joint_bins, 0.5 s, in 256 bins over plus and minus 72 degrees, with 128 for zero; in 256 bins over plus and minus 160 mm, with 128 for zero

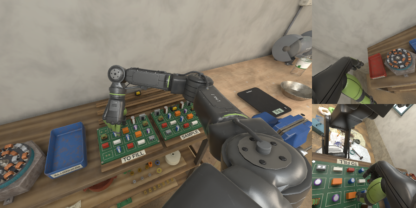R joints 71 42 -72 84 113 -93 -90, 443 -179 72, 2 1 -100, -64 76 -1, 27, tips 15 18 124, 15 76 126, 6 44 74, -10 41 64, -21 39 58. L joints -10 119 26 104 105 -63 28, 462 372 329, 0 0 -100, -100 0 0, 96, tips 15 12 123, 21 -106 124, 4 -106 125, -13 -107 122, -28 -104 102. Torso joints 433. Base. Head -42 43. Camera 85 -54 545, 54 -48 -69, -66 -75 0

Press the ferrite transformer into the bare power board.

125 146 133 121 120 164 178 72 128 128 128 128 128 128 128 128 128 128 127 129 128 128 128 128 128 128 128 128 128 128 255 128 128 128 128 128 128 128 128 128 128 128 128 128 128 128 128 128 128 128 128 128
